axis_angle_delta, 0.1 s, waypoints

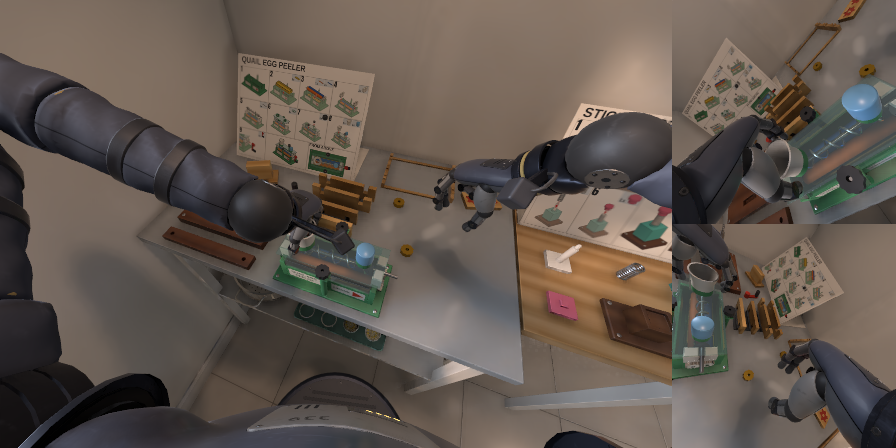R 441 -176 194, 0 -1 -100, 82 58 0, 45, tips 15 17 124, 24 76 126, 6 76 125, -10 40 66, -22 39 59. L 413 105 128, 6 15 -99, -97 25 -2, 66, tips 15 -6 124, 23 -87 125, 6 -87 125, -10 -41 64, -22 -40 57. Base. Head 6 52. Camera 125 8 543, 61 7 -79, 11 -99 0

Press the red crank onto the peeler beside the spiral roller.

right position: 0.4 1.0 -0.5; rotation: 0.23 0.03 0.97 0.9; gripper: 3.5; thumb: 0.0 0.5 0.0; index: 0.0 -0.5 0.0; middle: 0.0 -0.5 0.0; ring: 0.0 0.0 0.0; little: 0.0 0.0 0.0
left position: 0.0 0.0 1.5; rotation: -0.31 0.93 0.18 0.3; gripper: 6.7; thumb: 0.0 0.0 0.0; index: 0.0 0.0 0.0; middle: 0.0 0.0 0.0; ring: 0.0 0.0 0.0; little: 0.0 0.0 0.0
base: 0.0 0.0 0.1
head: 0.7 0.1
